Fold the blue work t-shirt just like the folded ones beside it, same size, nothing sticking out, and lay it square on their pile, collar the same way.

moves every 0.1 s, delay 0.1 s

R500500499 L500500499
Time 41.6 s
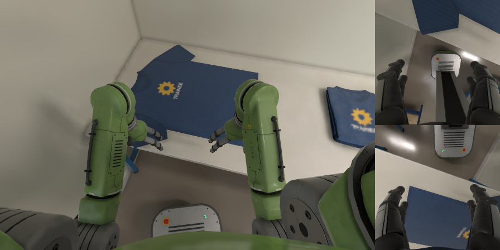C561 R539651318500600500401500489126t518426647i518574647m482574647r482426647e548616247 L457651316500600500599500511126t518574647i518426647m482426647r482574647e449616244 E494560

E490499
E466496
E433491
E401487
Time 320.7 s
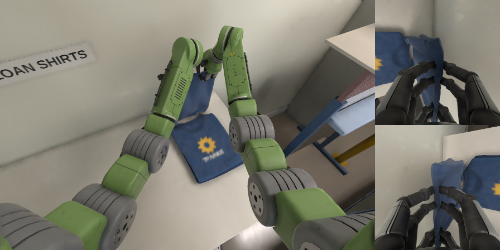C556 R517640416474587543539550422001t518490645i518507644m482508644r482492644e541608315 L488640402482587547461450577002t519511645i518492643m482491644r482508644e473611304 E500556

R508506482498500499500 L508505482498501499500
R508506481498500499500 L508506482
R508505481498500499500 L508505481498500499500
R508505481 L508506481
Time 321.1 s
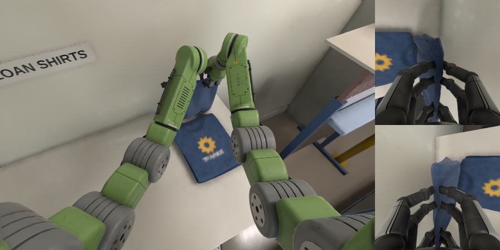C556 R521644408475588540539547421001t518490645i518507644m482509644r482492644e543614310 L492643394483588545461453579002t519511645i518492643m482491644r482508644e473615299 E500556

R508505482499500499500 L508505482499500500500
R508506482498500499500 L508506481498500500500
R508506482 L508506482
R508507482498500499500 L508506483499500499500
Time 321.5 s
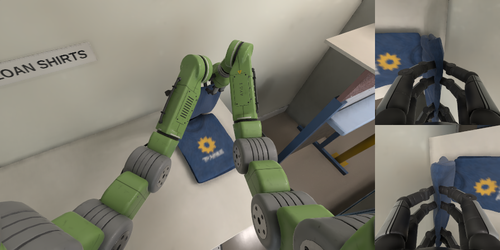C556 R525646401476589539540545420001t518490645i518507644m482509644r482492644e545619304 L496646386484589542460455580002t519511645i518492643m482491644r482508644e474618295 E500556

R508508482 L508508482498500499500
R507508483498500499500 L507508483
R506508484 L507508484498500499500
R506508486498500499500 L506508485
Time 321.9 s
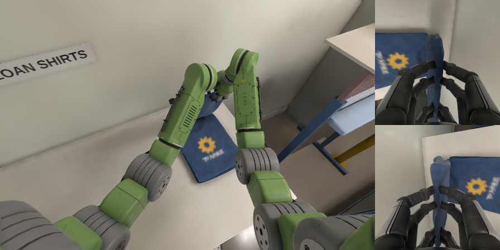C556 R528650393477590537540543419001t518490645i518507644m482509644r482492644e546623299 L500650379485590541460457581002t519510645i518492643m482491644r482508644e474621290 E500556

R505507488 L505507488
R504506490 L503506490498500500500
R503504493499500500500 L502504493
R501502496 L501502495
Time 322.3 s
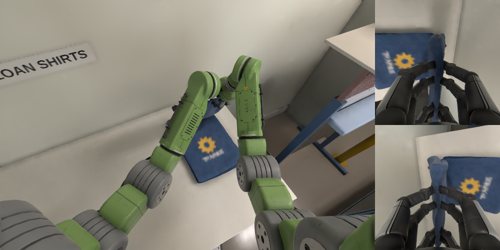C556 R531653389478591535541542419001t518490645i518507644m482509644r482492644e547626295 L502653374485591539459459581002t519510645i518492643m482491644r482508644e474623288 E500556

hold
R499499498
hold
hold
hold
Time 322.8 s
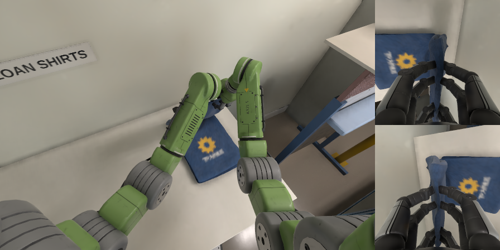C556 R531654388478591535541541418001t518490645i518507644m482509644r482492644e547626294 L503654373485591538459459582002t519510645i518492643m482491644r482508644e474623287 E500556

hold
hold
R499499499
hold
R499499499
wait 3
R500501497 L500501497
R502503494 L502503495
R504505490499500499500 L504506491500501499500
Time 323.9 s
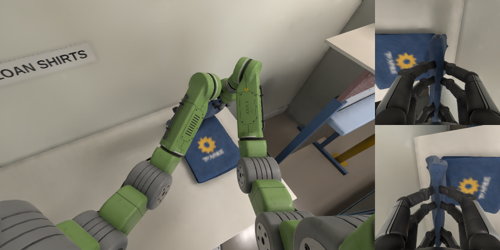C556 R532655387478591534541541418001t518490645i518507644m482509644r482492644e547627293 L503655373485591538459459582002t519510645i518492643m482491644r482508644e474623286 E500556

R505507487 L505508487499501499500
R506511484499501499500 L506511484
R508513483498500499500 L507513482499500499500
R508513483498500499500 L508513482498500499500
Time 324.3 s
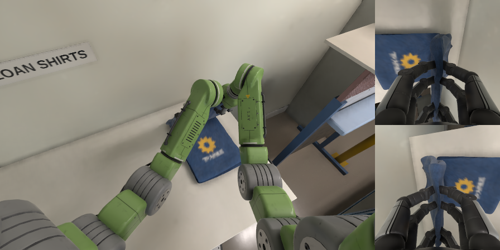C556 R534659382479592533541539418001t518490645i518508644m482509644r482492644e548630288 L505659368486592537459461582002t519510645i518492643m482491644r482508644e473627282 E500556

R508514483498500499500 L508514482498500499500i500529483
R508514483498500499500 L508514483498500499500
R507514482498500499500 L507514483498500499500
R507514482498500499500 L507514483498500499500t500478488
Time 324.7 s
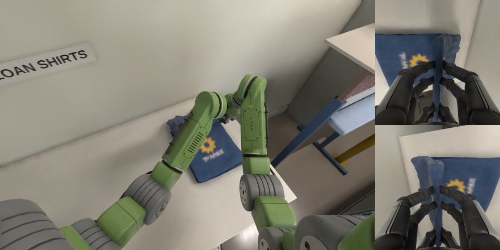C556 R538665376480593531542537417001t518490645i518508644m482509644r482492644e549633284 L509665361487593535459463583002t519510645i518492644m482491644r482508644e473629279 E500556

R507514483498500499500 L507514482498500499500
R507514483498500499500 L508514482498500499500
R507515483498500499500 L507514483498500499500
R507515483498500499500 L507515483498501499500
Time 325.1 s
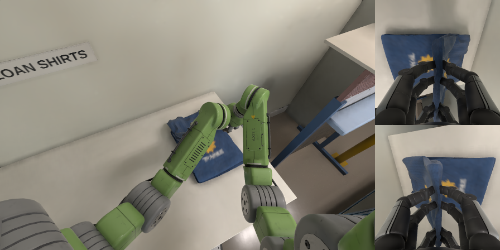C556 R541671368481594528542534416001t518490645i518508644m482509644r482492644e550636277 L512671354489594532458466584002t519510645i518492644m482491644r482508644e473632275 E500556

R507514483498500499500 L507515484498501498500
R507513485498500499500 L506513485498500498500
R505511487498500499500 L505511487498500499500
R503508491 L503508491t499478488
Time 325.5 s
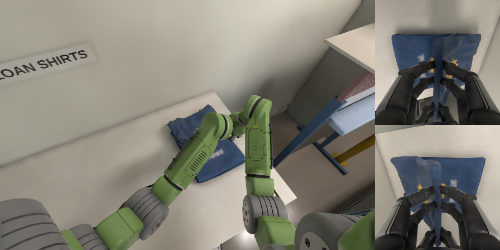C556 R545678362482595526543531415001t518490645i518508644m482509644r482492644e550639271 L516678347491595529458469585002t519510645i518492644m482491644r482508644e472634272 E500556

R502505494499500499500 L502504494
Li500529482
L500500498
hold
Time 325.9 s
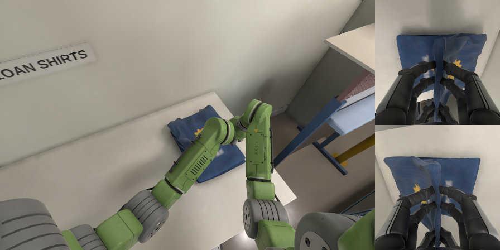C556 R546681359483596524543529415001t518490645i518508644m482509644r482492644e550640269 L517681345491595529458470586002t519510645i518492644m482491644r482507644e471635271 E500556

hold
L499499499
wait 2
R500500498 L500500498
R500502497 L500502497
R501504495 L501504495
R503506493 L502506492
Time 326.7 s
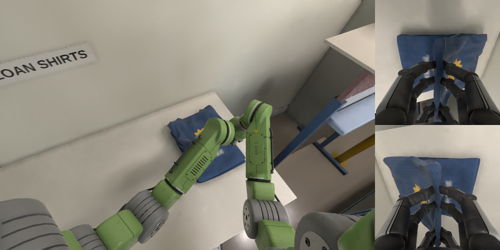C556 R546681359483596524543529415001t518490645i518508644m482509644r482492644e550640269 L517681344491595528458470586002t519510645i518492644m482491644r482507644e471635271 E500556

R504509490 L503509490
R504512488 L504512489
R505514487 L505514488500500499500
R505516487500500501500 L505516487
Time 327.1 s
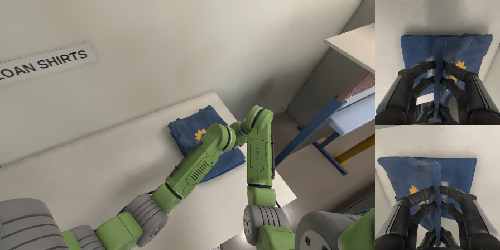C556 R548686355483596524543529415001t518490645i518508644m482509644r482492644e550642263 L519686340491595528457470586002t519510645i518492644m482491644r482507644e471638268 E500556

R505516487 L505516487
R505517487 L505517487
R505517488 L505517487
R506517488 L505518487501501499500
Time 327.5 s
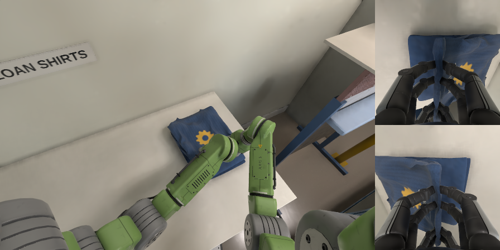C556 R550693350482595524543530415001t518490645i518508644m482509644r482492644e550643259 L522693336491595529457471585002t519510645i518492644m482491644r482507644e470639266 E500556

R505518488501500501500 L505517488
R504517488 L504517489502500500500
R504516489501500501500 L504517489
R504515490502500501500 L504515490502500500500
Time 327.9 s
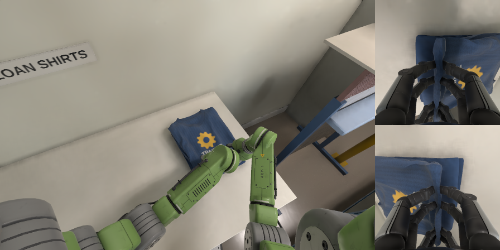C556 R553702345481595525543531415001t518490645i518508644m482509644r482492644e550645253 L524702330491595531458469585002t519510645i518492644m482491644r482507644e469642263 E500556

R503514492502500501500e499509491 L503513492502501500500e499501497
R502510494501500501500 L502510494502501500500
R501506495501500501500 L500506495
R501503496 L500503497501500500500
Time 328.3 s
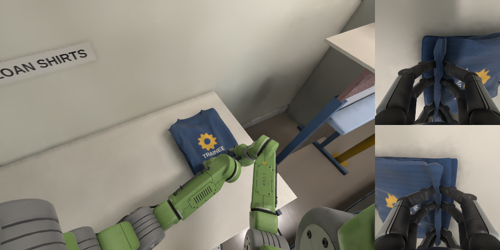C556 R554707342479594527542534416001t518490645i518508644m482509644r482492644e549647250 L526706328491594533459466584002t519510645i518492644m482491644r482507644e469642261 E500556

L500502498
hold
R499500499
hold
hold
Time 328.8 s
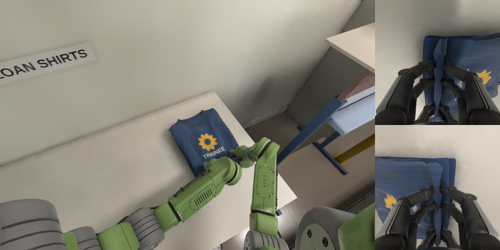C556 R555707342479594528542534416001t518491645i518508644m482509644r482492644e549647250 L526707327491594534458465584002t519510645i518492644m482491644r482507644e469642261 E500556

hold
R500501498 L500501498
R501502496 L501502496
R501503495 L501503495r500470481
R501502496r500529482 L501503496r500471482
R501502496499500500500t500515493i500479489m500478489r500522489 L501502496499500499500t500484492i500521489m500523488r500478488
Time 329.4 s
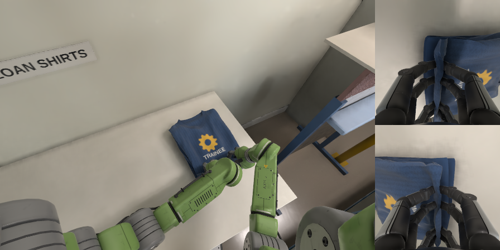C556 R555708341479594528542535416002t518491644i518508644m482509644r482492644e549648249 L526708327491594534458465584002t519510645i518492644m482491644r482507644e469642261 E500556

R501501496498500499500t500503499i500495498m500494498r500505498 L501501496498500499500t500496499i500505498m500507498r500495498
R501501496497500498500t500493502i500508502m500508502r500491502 L500501496497500499500t500507501i500491502m500493501r500509502
Ri500508502 L500501497497500499500t500506501i500492502m500493501r500509502
R500500497498500499500t501489502i500513502m500512502r500487502 L500500497497500499500t500510501i500488502m500488501r500513502
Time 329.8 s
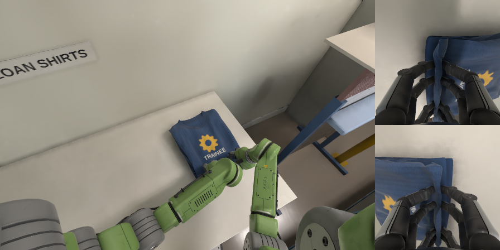C556 R556708340480595525542532415010t518487646i518512646m482512646r482488645e549648249 L527708325492594532458468585010t519514646i518488646m482488645r482511645e469642261 E500556

R501499497498500499500t501493501i500507501m500507501r500492501 L500499497498500499500t500506501i500494501m500494501
R500498498498500499500t501490500i500507500m500507500r500489501 L500499498498500498500t500510501i500494500m500493501r500512501
R500498498498500499500t500494500i500502500m500502500r500494501 L500499498498500498500m500497500r500504500
R500499498498500498500t500492500i500504500m500504500r500496500 L500499498498500499500t499509500i500495500m500495500r500503500
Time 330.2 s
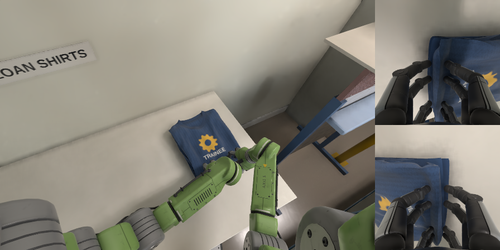C556 R556708339481595523542529414027t519478647i518521647m482521647r482478647e549648250 L527708325493596529457471586026t519521647i518480647m482480647r482522647e469642262 E500556

R500499498498500499500t500497500i500504500m500504500 L500499498498500499500
R500498497498500499500i500505500m500505500r500498500 L501498497498500499500t500506500i500496500m500495500r500503500
R501499497498500499500i500504500m500504500r500497500 L501498496498500499500t500506500i500495500m500495500r500504500
R500499497498500499500t500499500i500504500m500504500r500496500 L500499497498500499500t500503500r500504500
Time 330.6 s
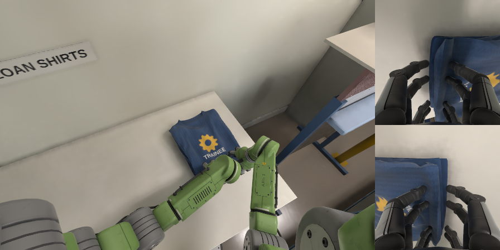C556 R557708338482596520543526413038t519472647i518526647m482526647r482474647e549648250 L528708324495596526457474586039t518530647i518475647m482475647r482526647e469642262 E500556

R500499497498500499500 L500499497498500499500t500501500i500495500m500495500r500504500
R500499497498500499500t500497500i500504500m500504500r500496500 L500499497498500499500t500499500r500504500
R500498497498500499500 L500499498498500499500
Lt500499500
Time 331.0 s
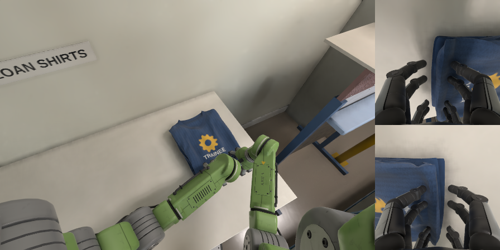C556 R557708337484597517543523413043t519470647i518530647m482530647r482470647e549648251 L528707322496597523456478587047t518533647i518470647m482469647r482530647e469641262 E500556

Re500509503
Re500510503
Re500509503
Re500510503
Re500510503
Re500510503
Re500510503
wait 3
R499498499t500499500 L499498499i500499500
R500496499t500498500i500501500m500502500r500499500 L499495499t500501500i500498500m500498500r500501500
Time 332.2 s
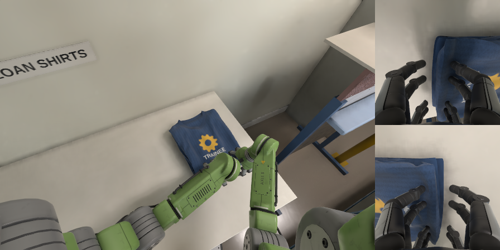C556 R557707337484597516543521412047t519469647i518532647m482532647r482468647e549648251 L528707322497598522456479587048t518533647i518469647m482468647r482532647e469641262 E500556

R500492499 L500491499
R499489499t500498500i500502500m500502500r500498500 L500487499t500502500i500497500m500497500r500503500
R499485498i500503500m500502500r500498500 L500483498501500500500t500502500
R500482498501500500500t500498500m500502500r500497500 L499479498t500502500i500497500m500498500r500503500
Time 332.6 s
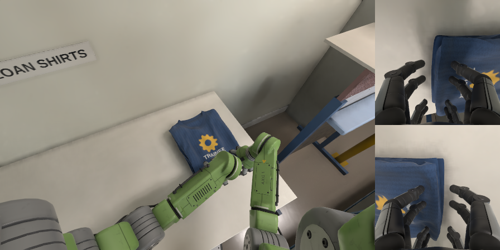C556 R557703336484597516543522412051t519466647i518533647m482533647r482467647e549647251 L528702322497597522456478587052t518534647i518466647m482466647r482534647e469641262 E500556

R500479498t500496500i500504500m500504500r500496500 L499476497502500501500t500504500i500495500m500496500r500505500
R501477498501500501500t500498500i500502500m500502500r500498500 L498475496t500502500i500497500m500497500r500503500
R502475499502500501500t500494500i500506500m500506500r500494500 L495474495502501501500t500506500i500494500m500493500r500506500
R504476499502501500500t500498500i500503500m500503500r500497500 L492475494502501502500t500503500i500498500m500497500r500502500
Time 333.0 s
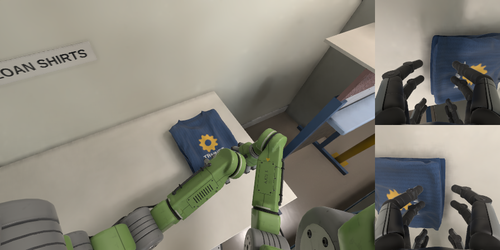C556 R558694336483597518543524413057t519464647i518536647m482536647r482464647e549646251 L528692321496597525457476587058t518537647i518463647m482463647r482537647e468639261 E500556

R506476499502501500500t500493500i500507500m500507500r500493500 L489475493502501502500t500507500i500493500m500493500r500507500
R509476500502502501500t500498500i500502500m500502500r500498500 L486476491502501502500t500502500i500498500m500498500r500502500
R511477501502502500500t500493500i500507500m500507500r500493500 L482477489502501503500t500507500i500493500m500493500r500507500
R512477501503502500500t499498500i500503500m500503500r500497500 L479477488502501503500t500502500i500497500m500497500r500503500
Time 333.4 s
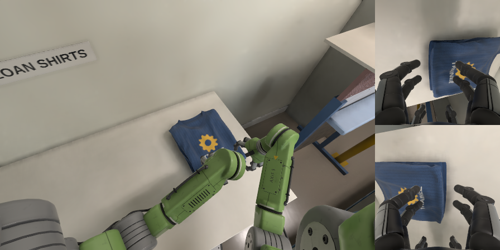C556 R561684336483596522541527413067t519458647i518541647m482541647r482459647e550645251 L523682318494596528459472587069t518543647i518458647m482458647r482542647e465638258 E500556

R515477502503503500500t499493500i500508500m500508500r500492500 L477479487502502503500t500507500i500492500m500492500r500508500
R516478502503504500500t500498500i500503500m500503500r500497500 L474480485502503504500t500502500i500497500m500497500r500503500
R517479503504504499500t500493500i500507500m500507500r500493500 L472481484502502504500t500507500i500493500m500493500r500507500
R518481503504504499500t500497500i500503500m500503500r500497500 L471483484502502503500t500503500i500498500m500498500r500502500
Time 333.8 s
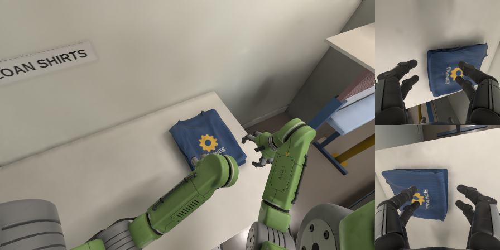C556 R568674338484595528536532412079t518453647i518548647m482547647r482452647e551643254 L512672312492595531463468587081t518548647i518452647m482451647r482548647e457635253 E500556

R518482503503503499500t500492500i500507500m500508500r500493500 L472487485502502503500t500507500i500493500m500493500r500507500
R516485502503503500500t500498500i500502500m500502500r500498500 L475490486501502504500t500501500i500498500m500498500r500502500
R513488502503503500500t500494500i500507500m500507500r500493500 L479492488501502503500t500506500i500493500m500493500r500507500
R511491502502502499500t500499500i500502500m500501500r500498500 L483494491501501502500t500501500i500498500m500499500r500502500
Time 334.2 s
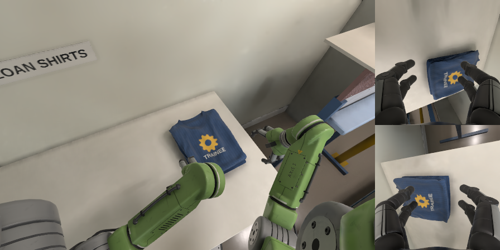C556 R577667340487593534532537412092t518446647i518554647m482554647r482446647e554642257 L500666306489593534468464588092t518554647i518446647m482446647r482554647e446633245 E500556

R507494501501501499500t500494500i500507500m500507500r500493500 L488496494501501502500t500507500i500494500m500494500r500506500
R504497500501501500500t500495499i500505499r500495499 L492498496
hold
R500499499t500498500 Lr500502499
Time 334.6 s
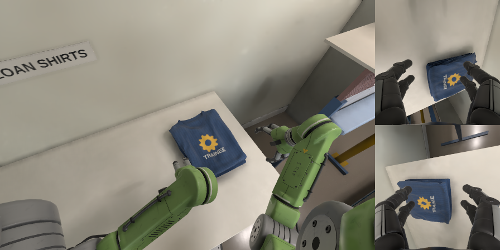C556 R579665340487593535531538413104t518440646i518560647m482560647r482440647e554642258 L497665304488593535470463588104t518561647i518440647m482440647r482560647e443632243 E500556

Ri500501500r500499500
hold
hold
hold
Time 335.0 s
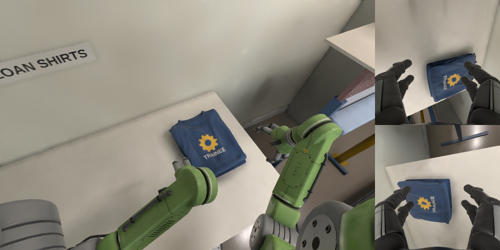C556 R579665340487593535531538413106t518439647i518561647m482560647r482439647e554642258 L497665304488593535469463588105t518561647i518440647m482440647r482561646e443632243 E500556

hold
hold
hold
hold
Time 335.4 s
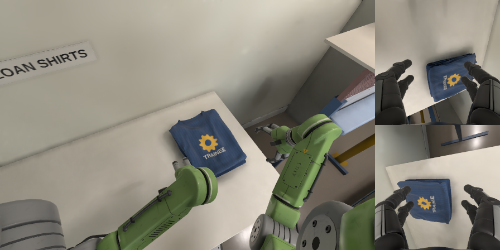C556 R579665340487593535531538413106t518439647i518561647m482560647r482439647e554642258 L497665304488593535469463588105t518561647i518440647m482440647r482561646e443632243 E500556

done
